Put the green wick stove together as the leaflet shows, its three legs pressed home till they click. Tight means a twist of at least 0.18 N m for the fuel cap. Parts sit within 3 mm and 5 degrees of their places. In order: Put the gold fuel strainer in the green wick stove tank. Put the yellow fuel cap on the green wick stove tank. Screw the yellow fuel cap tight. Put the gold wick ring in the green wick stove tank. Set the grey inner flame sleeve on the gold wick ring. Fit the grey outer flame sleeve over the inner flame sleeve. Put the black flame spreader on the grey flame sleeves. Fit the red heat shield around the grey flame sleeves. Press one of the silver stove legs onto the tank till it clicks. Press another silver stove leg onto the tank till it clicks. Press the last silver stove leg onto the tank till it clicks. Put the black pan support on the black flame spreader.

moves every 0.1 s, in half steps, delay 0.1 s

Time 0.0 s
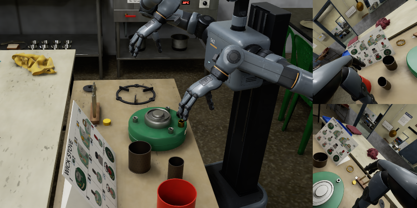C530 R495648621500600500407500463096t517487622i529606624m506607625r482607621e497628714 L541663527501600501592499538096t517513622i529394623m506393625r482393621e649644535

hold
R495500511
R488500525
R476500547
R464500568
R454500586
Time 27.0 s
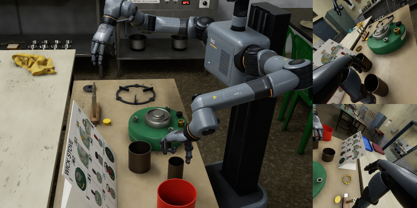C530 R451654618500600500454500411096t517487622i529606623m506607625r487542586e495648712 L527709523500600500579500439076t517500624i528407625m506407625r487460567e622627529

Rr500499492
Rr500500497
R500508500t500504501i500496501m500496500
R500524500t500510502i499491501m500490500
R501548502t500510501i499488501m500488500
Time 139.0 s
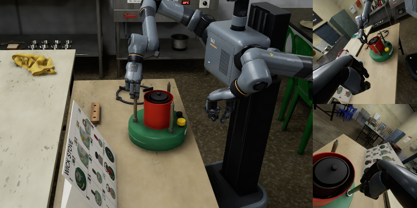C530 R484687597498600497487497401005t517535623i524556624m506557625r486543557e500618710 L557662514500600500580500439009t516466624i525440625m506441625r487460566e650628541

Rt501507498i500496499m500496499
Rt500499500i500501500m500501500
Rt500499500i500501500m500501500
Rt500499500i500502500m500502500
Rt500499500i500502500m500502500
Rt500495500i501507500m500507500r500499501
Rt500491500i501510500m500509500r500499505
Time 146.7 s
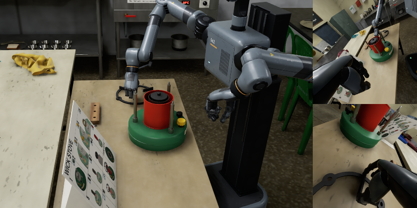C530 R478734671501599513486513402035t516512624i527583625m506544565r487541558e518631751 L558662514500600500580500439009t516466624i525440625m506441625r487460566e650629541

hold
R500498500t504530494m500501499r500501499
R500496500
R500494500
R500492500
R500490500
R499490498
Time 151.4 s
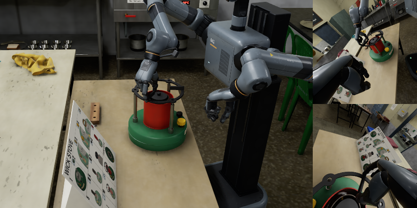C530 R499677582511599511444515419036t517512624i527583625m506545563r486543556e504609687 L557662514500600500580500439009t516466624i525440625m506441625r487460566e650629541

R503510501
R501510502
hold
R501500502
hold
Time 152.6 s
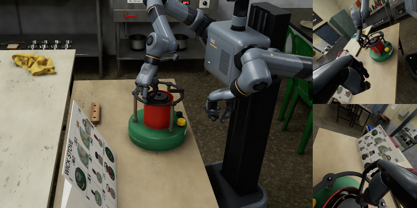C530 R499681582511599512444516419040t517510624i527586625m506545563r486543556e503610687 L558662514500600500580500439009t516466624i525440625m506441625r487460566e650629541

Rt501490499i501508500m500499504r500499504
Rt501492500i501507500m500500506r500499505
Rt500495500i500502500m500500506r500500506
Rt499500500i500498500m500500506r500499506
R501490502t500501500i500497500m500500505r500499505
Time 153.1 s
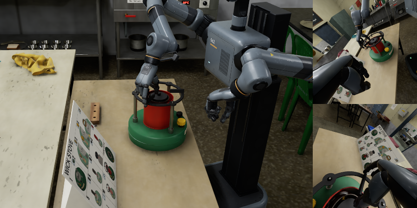C530 R499681582511599511444516419051t517501623i528592625m506544570r487542562e503610687 L558662514500600500580500439009t516466624i525440625m506441625r487460566e650629541

R501474502t500501500m500500504e508484502
R503454505
R507436514r500500501
R513424527
R520418537
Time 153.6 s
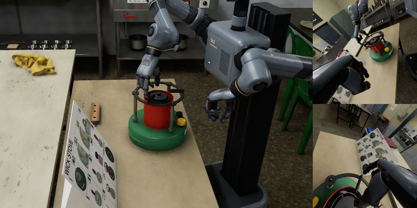C530 R500670584511599511444515419049t517502623i527590625m506544574r487541566e505606689 L558662514500600500580500439009t516466624i525440625m506441625r487460566e650629541

R521424539e519468538
R520434533e520470533
R517450525
R511464517
R504480509
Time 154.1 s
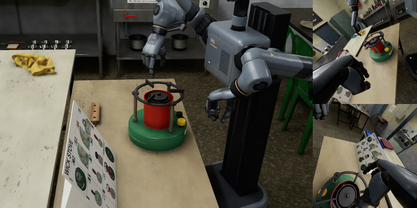C530 R506653593511599511444515419048t517502623i527590625m506544574r487541566e509599699 L558662514500600500580500439009t516466624i525440625m506441625r487460566e650629541

R501492504
hold
hold
hold
hold
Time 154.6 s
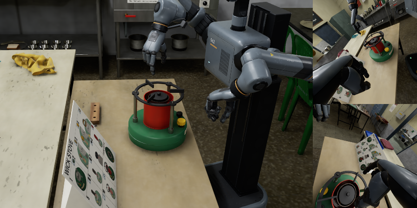C530 R506651594511599511444515419048t517502623i527590625m506544574r487541566e510599700 L558662514500600500580500439009t516466624i525440625m506441625r487460566e650629541

hold
hold
hold
hold
hold
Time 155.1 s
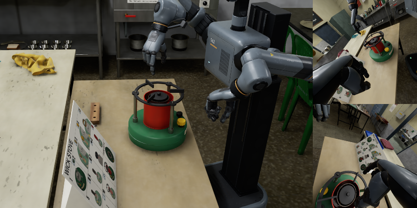C530 R506651594511599511444516419048t517502623i527590625m506544574r487541566e510599700 L558662514500600500580500439009t516466624i525440625m506441625r487460566e650629541

done
